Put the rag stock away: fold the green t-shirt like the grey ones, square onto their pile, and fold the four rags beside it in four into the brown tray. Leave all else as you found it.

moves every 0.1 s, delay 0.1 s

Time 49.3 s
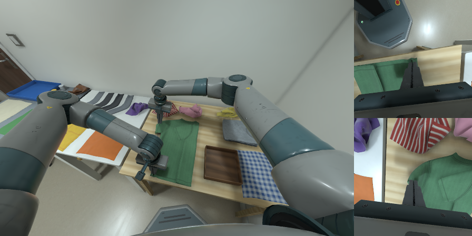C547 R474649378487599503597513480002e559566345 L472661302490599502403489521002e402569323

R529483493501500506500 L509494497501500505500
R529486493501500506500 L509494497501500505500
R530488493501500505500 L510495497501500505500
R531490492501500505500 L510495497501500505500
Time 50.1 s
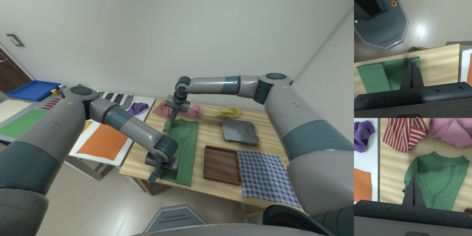C547 R495641374475597506594526480002e589562341 L479658301479598504404479520002e417568329

R532503492500500506500 L509499497501500505500
R531504493501500506500 L509500497501500505500
R530506493501500506500 L509500497501500505500
R529508493501500506500 L509501497501500505500
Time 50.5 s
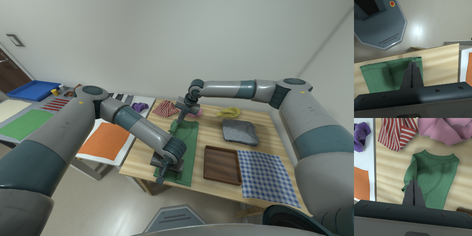C547 R505643372468595507592533480002e603565336 L482658300473596505406473520002e426569330

R529512492501500505500e534508481 L509502497502500505500
R528515493501500506500 L508503497502500505500
R525519494501500506500 L507503497502500505500
R521522494501500506500 L506504497501500505500
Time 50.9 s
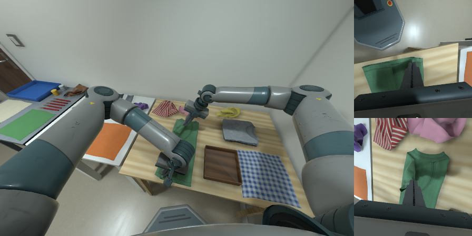C547 R515647370462592508590539481002e615568329 L485659299468594507408467519002e434570331

R516523495502500506500 L504505498501500505500
R513523496502500506500 L503505499501500505500
R509521497502500506500 L502505499501500504500
R507519498501500505500 L501504499501500504500
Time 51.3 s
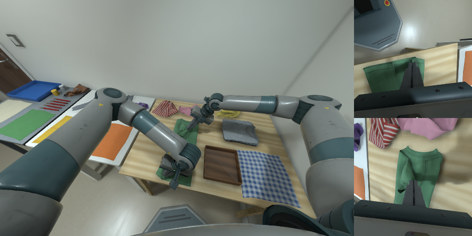C547 R521655368455589509587546482002e623573323 L487661299462592508410461519002e441571331

R504515498501500504500 L500503499501500503500
R502510499
R500505499
hold
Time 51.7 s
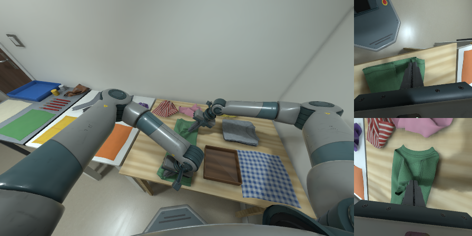C547 R523660368451587510585550482002e626577320 L487662299459591509411458519002e444572331

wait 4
R498499498 L499500498
L498500498
hold
hold
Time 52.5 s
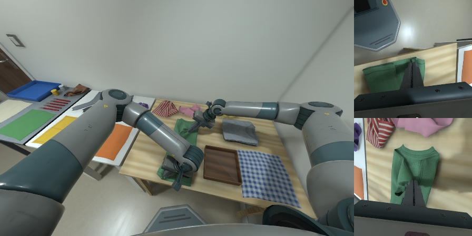C547 R522661368451587510585550482002e625578320 L487662299459591509411458519002e444573331

L499499499500500501500
hold
hold
hold
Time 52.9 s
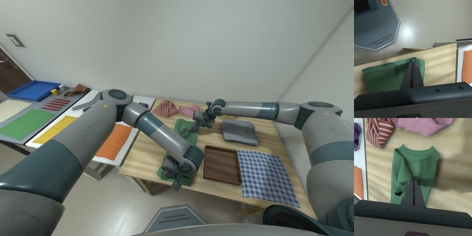C547 R522661368451587510585550482002e625578320 L487662299459591509411458519002e445573331

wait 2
L501499499
L503498498
L507496498
L510495497
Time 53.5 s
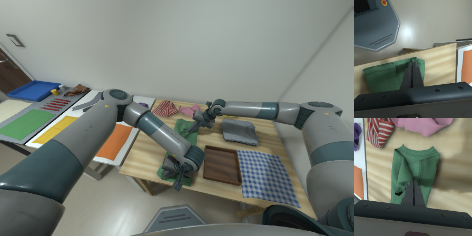C547 R522661368451587510585550482002e625578320 L487662299458590509411457519002e445573331

L513496496
L515497495
L515499495
L514500495
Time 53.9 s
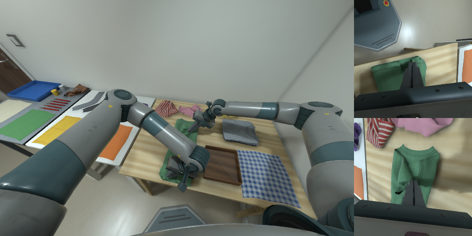C547 R522661368451587510585550482002e625578320 L492661298458590509411457519002e449573330

L511501496
L507501497
L503501498
hold
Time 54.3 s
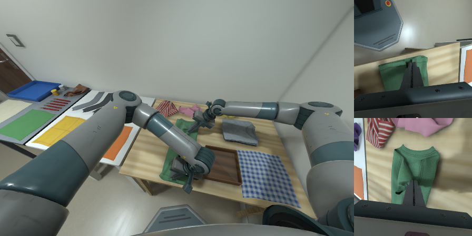C547 R522661368451587510585550482002e625578320 L496661297458590509412457519002e454574330

hold
hold
R499499499500500500524 L499499499500500500524
hold
hold
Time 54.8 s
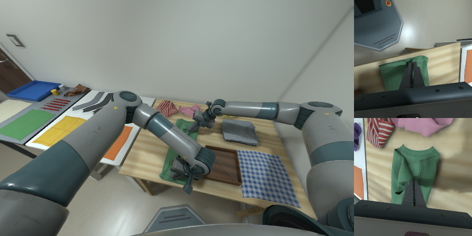C547 R522661368451587510585550482017e625578320 L496661297458590509411457519020e454574330

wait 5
L500499499
R501498498 L501499498500500499500
R504498498 L502499498
R508498497 L504499498500500498500
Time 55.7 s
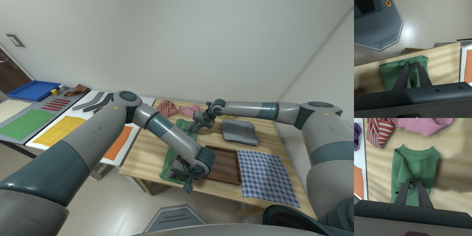C547 R522661368451587510585550482026e625578320 L496661296459591509411458519026e454574330

R512498496 L507498497500500497500
R516496495 L510497496500500496500
R520495494 L513495495499500495500
R524491494500500499500e516491488 L516491495499500494500
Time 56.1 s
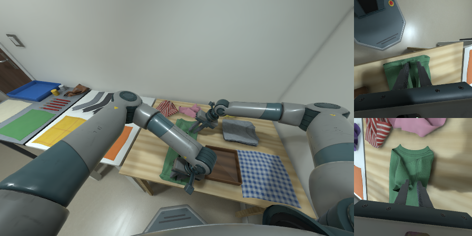C547 R527660367451587510585550482026e628577317 L499661296462592508410461519026e454574330

R526489493500500498500e517486488 L517488495498500493500
R525484494500500496500e513486491 L515484496499500492500
R522482495499500495500e510485494 L511481498499500492500
R517479497499500494500 L507479500499500492500
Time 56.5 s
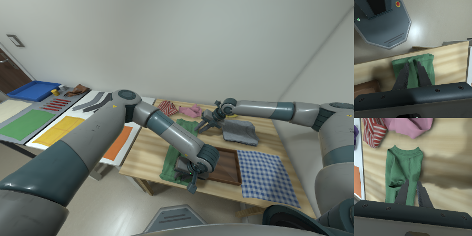C547 R536657365453588511586548482026e634574313 L504657295469595507407468519026e454573330

R514478498498500494500 L504478501498500493500
R510479499498500494500 L502479501498500494500
R507481500499500494500 L501481501499500495500
R504485500499499495500 L501486501
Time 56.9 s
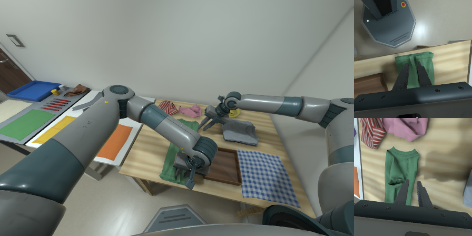C547 R541650365459591509589541481026e636569312 L506650295477597505405477520026e449569331

R502489500 L500490501500500498500
R500493499499500498500 L500494500
L500497500500500499500
R499498499
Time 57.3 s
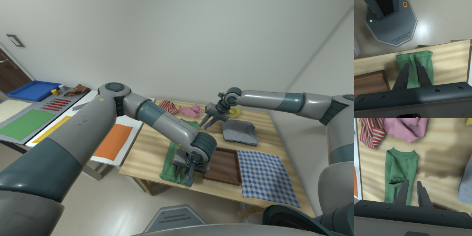C547 R542646365463593508591538481026e636566313 L507646296480598505404479520026e447566332

L499499499
hold
R499499499
R498499499501499500494 L499499499500500500509
R497499499501498500500 L498499499500499499500
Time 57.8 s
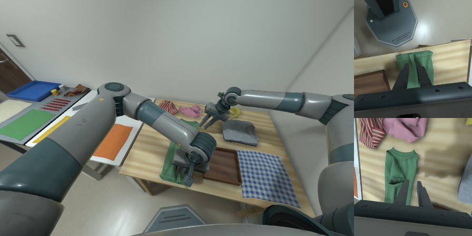C547 R542646365463593508591538481026e635566314 L507646296480598505404479520026e447566332

R494498499502496499500 L497499500500497499500
R491498500502494498500 L496499501500495498500
R487497500503491497500 L494498501501492497500
R484498500504489496500 L492498502501490496500
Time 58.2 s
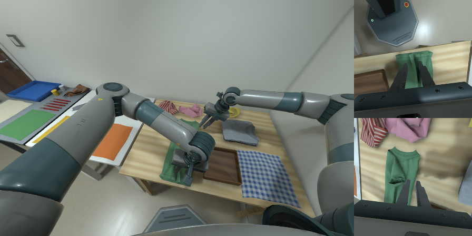C547 R540646365464593508592537485020e634566315 L506646296481598504404480517035e445566332

R481497500504486495500 L491497502501488495500
R480497500505485495500 L490497503501486495500
R478497500505483495500 L490497503501485494500
R478498500505483495500 L490498503501484495500
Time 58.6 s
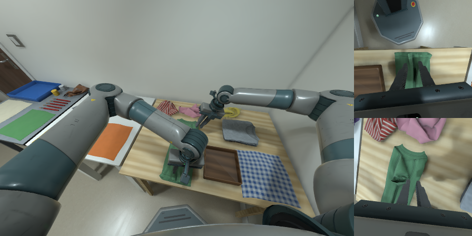C547 R534646366467594507594533501020e629565320 L504646297486599503401485504035e438567332

R478498500505483495500e477496518 L490499503501484495500
R479498500505483496500e477495517 L490499503501484495500
R480498500505482496500 L490499503501484495500
R480498500505482496500 L490498503500484495500
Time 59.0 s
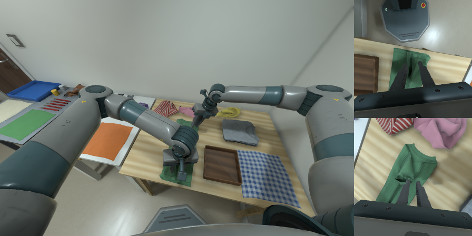C547 R527645366471596506594527521020e622564325 L500645299491600502401491485035e430569331

R479498500505482497500 L489499503500483495500
R480498500505483497500 L489499502500483495500
R481499500505483498500 L490499502500483496500
R481499500505483498500 L491499502499483496500
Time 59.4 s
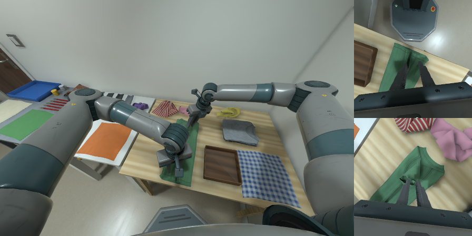C547 R521645366474596506588522542020e615563330 L497645300497600501406497466035e421571329

R482499500504483499500 L490500502499482496500
R481500499504482499500 L489501502499481496500
R480500499505482499500 L488501503499480496500
R479501499505482499500 L488502503499478496500
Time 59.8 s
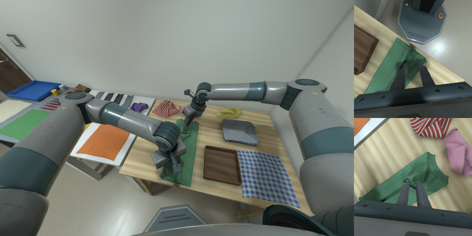C547 R515645367474597505578517560020e610564333 L494645301501600499415501447035e413573327

R480502499505482499500 L489502503498477496500
R480503499505482499500e480500509 L488503502498476496500
R481504499505481499500 L488504502498477496500
R481504499505482499500 L489504502498477496500e475508487
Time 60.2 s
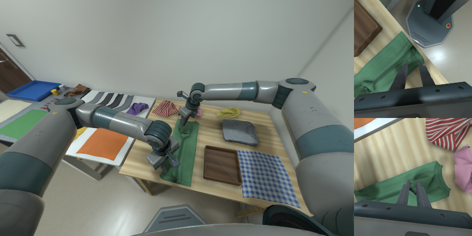C547 R508646367474597505563513577020e604564336 L490646302506600498432503426035e404577323

R483506499505482499500 L489504503498478497500
R484507499505483499500 L490503502497479497500
R486509499505483499500 L492503501497482498500
R488510499505484500500 L493503501498485498500
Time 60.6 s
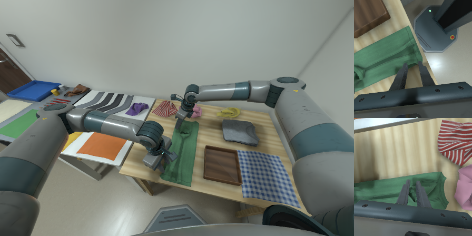C547 R502648367475597505545507589020e598565338 L487648303511599498454503411035e396580319

R490510499504486500500 L494502501498488498500
R494510499503488500500 L496502501499491499500
R497512499503490499500
R499516498502492499500 L499500500500498500500
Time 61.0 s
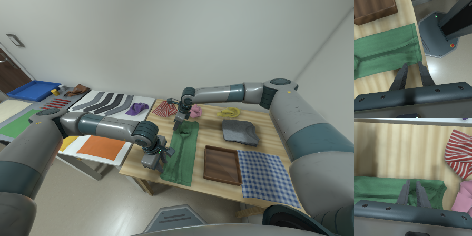C547 R499652367474596505529503596020e595567339 L485649304514599497469501405035e392582316

R500517499502494500500
R500516499
R500511499501498500500
hold
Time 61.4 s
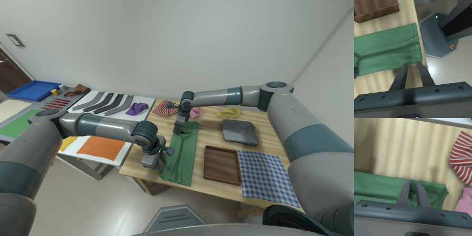C547 R498658367474596505521500598020e594570339 L484649304514599497471501404035e391582315

hold
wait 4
R500499500
hold
hold
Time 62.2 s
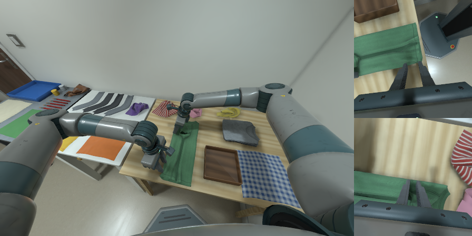C547 R498659367474597505520500598020e594571339 L484649304514599497471501404035e391582315

hold
R502499498
R504500498
R507501498
R509503497e506500498
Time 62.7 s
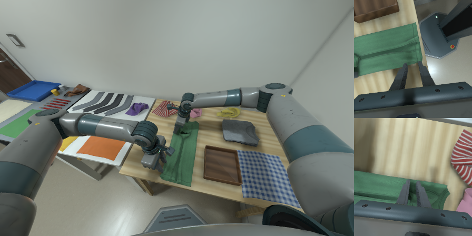C547 R499659367474597505520500598020e594571339 L484649304514599497471501404035e391582315

R513503497e509499497
R516502497
R519501498
R520501497
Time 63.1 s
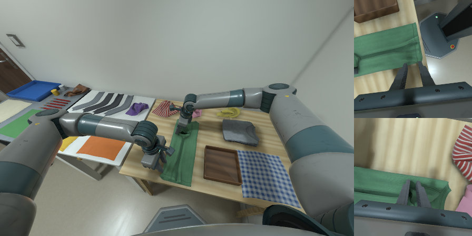C547 R503661366474597505520500598020e598571337 L484649304514599497471501404035e391582315

R522500498
R522500498500500500497
R522499499
R522500500
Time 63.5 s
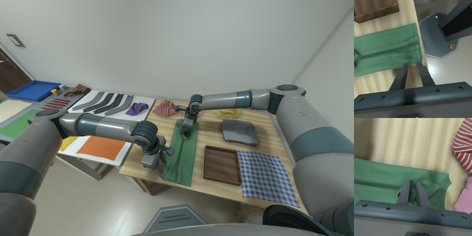C547 R510661366474597505520500598017e604571335 L484649304514599497471501404035e391582315

R522499500
R522499500
R523499500
R523499500e516496492
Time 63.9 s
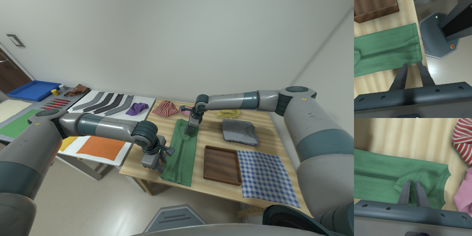C547 R517661366474596505520500598017e610570332 L484649304514599497471501404035e391582315

R523499500e514495493
R522499500
R522499501
R522499500
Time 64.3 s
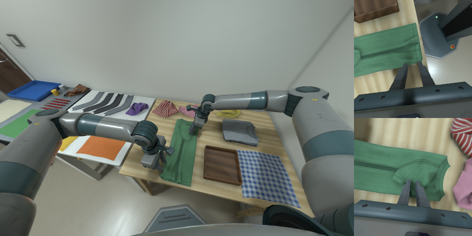C547 R525661366474596505520500598017e616568329 L484649304514599497471501404035e391582316

R521499499
R520498497
R519493495
R518488494
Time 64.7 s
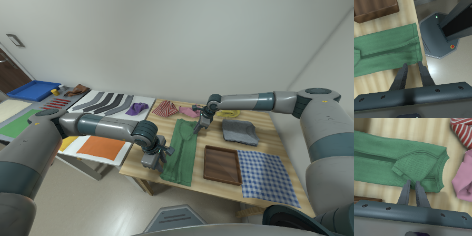C547 R533661366474596505520500598017e621568325 L484649304514599497471501404035e391582316

R513484493
R508482493
R502482492500500499500
R499483491500500498500
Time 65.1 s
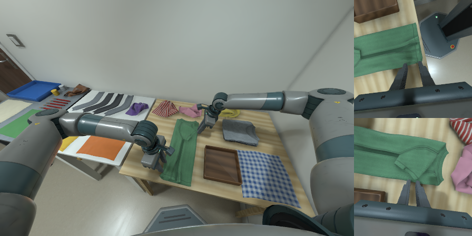C547 R538657364474596505520500598017e626566322 L484649304514599497471501404035e391582316

R496485487499500497500
R495485485499500496500
R495485483499500496500
R494486483499500496500e494488506
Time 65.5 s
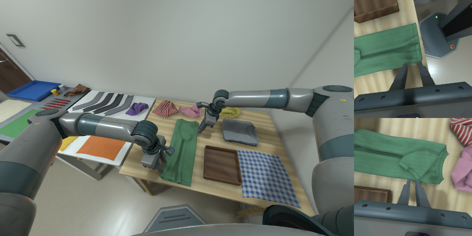C547 R537651361477597505521500598017e627563322 L484649304514599497471501404035e391582316

R494489483499500496500
R494490485
R496493489499500497500
R497494492
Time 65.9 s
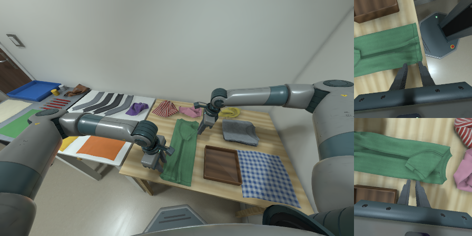C547 R535648356481598504521500598017e625559324 L484649304514599497471501404035e391582316

R498496495
hold
R499499498
hold
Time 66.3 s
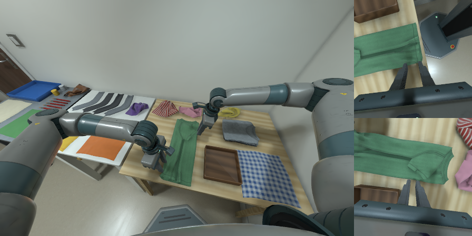C547 R535646354483598503521500598017e624558324 L484649304514599497471501404035e391582316

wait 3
R499499499
hold
hold
R498499499
R496499500500499500500 L498499498500499500500 B500500497
R492499500 L495499498500498500500 B500500493
R489499501500498500500 L493499497500497500500 B500500490
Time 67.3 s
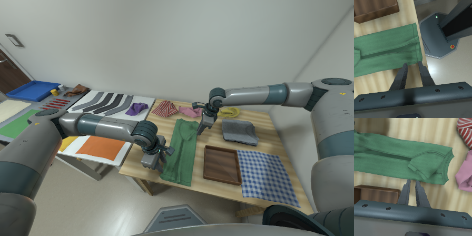C547 R534646354483598503520500598017e623559325 L484649304514599497471501404035e391582315

R485499502501497500500 L490500497500497500500 B500500488
R482499503501496500500 L488500496500497500500 B500500485
R479499503500495500500 L486499495500496500500 B500500482
R476499503500495500500 L485499495500495500500 B500500480
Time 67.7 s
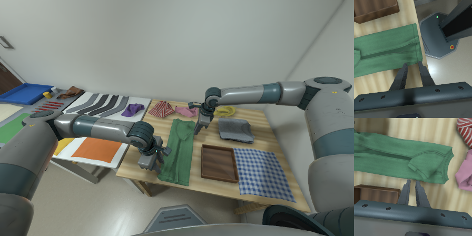C547 R529646355483598503516500599017e619559328 L481649304514599498475501403035e387582313

R474499503500495500500 L484499494500495500500 B500500478
R473499502500495500500 L483500494500495500500 B500500477
R472499502500495500500 L483499493500495500500 B500500477
R472499502500494500500 L483499493500494500500 B500500477
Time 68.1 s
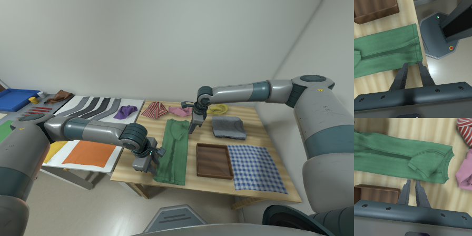C547 R520646356483598502511500599017e611560333 L475649302514599498480501402035e382583309

R472499501501494500500e473499513 L483499493500494500500 B500500477
R473499501501495500500 L484500493500494500500 B500500478
R475499500501495500500 L485500493500495500500 B500500480
R477499500500496500500 L487499493500496500500 B500500482
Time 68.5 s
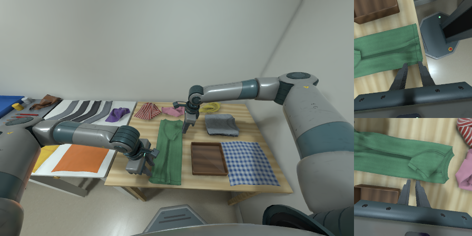C547 R511646357483599501504500600017e603559337 L470649300514599499487501401035e376582305

R480499500500496500500 L488499494500496500500 B500500484
R483499499500497500500 L490499495e490495492 B500500486
R487499499500497500500 L492499496500497500500 B500500489
R491499499 L495499497 B500500493
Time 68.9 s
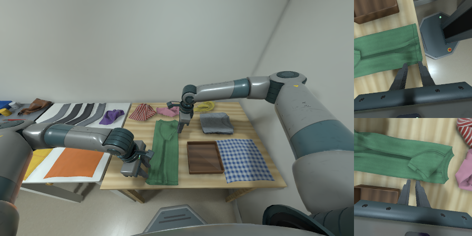C547 R504646357483599500500500600017e597560339 L466649298514599500491501400035e372582301

R495499499
hold
L500500499
hold
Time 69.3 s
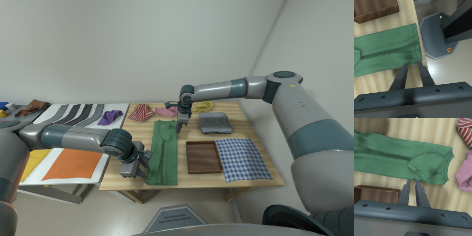C547 R502646357483599499498500600017e595560340 L465649298514599500493501400035e371582301

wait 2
R500499496500500500523 L500499499500500500505
R500499492
R501499485
R501499479 L501499499500499500500
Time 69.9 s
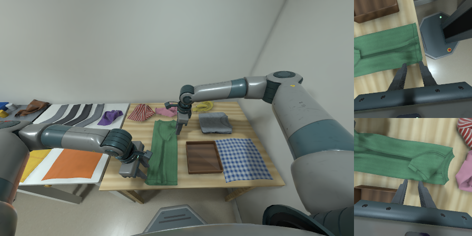C547 R502646357483599499498500600040e595560340 L465649298514599500493501400040e371582301

R501500471
R501500466 L501500499
R501501461 L501500499500499500500
R501501458 L501501499500498501500
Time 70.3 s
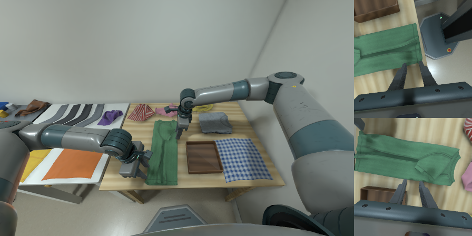C547 R502646348483599500498500600040e596561339 L465649298514599500494501400040e371582301

R501502456500500499500e497501501 L502501499
R500502457 L502501499500498501500
R500502458 L502501498500498500500
R500503458 L502501498500498500500
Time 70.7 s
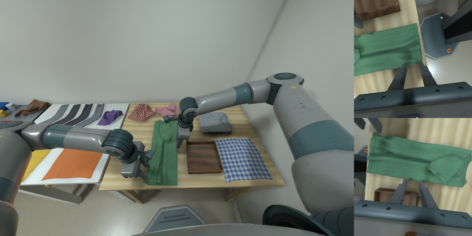C547 R503647334484599500498499600040e596561339 L465649298514599500496501400040e372582301

R500504458 L502501498500498500500
R500504458 L503501499500498500500
R499506456500500499500 L504503499500498500500
R498508453 L505506499500498500500
